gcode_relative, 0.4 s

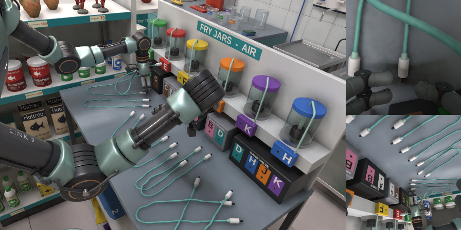R 556 -42 1070, 9 66 -75, -99 14 0, 126, tips 0 -75 146, 12 74 147, -12 74 147. L 580 435 882, 9 0 -100, 8 100 1, 23, tips 0 21 129, 12 -19 130, -12 -20 131. Base. Camera 295 -604 1516, 32 74 -59, 94 -34 7

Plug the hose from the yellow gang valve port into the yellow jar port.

T2 G91 G1 X-4.9 Y-0.2 Z-1.2 A-0.7 B0.2 C-0.1 S23.5
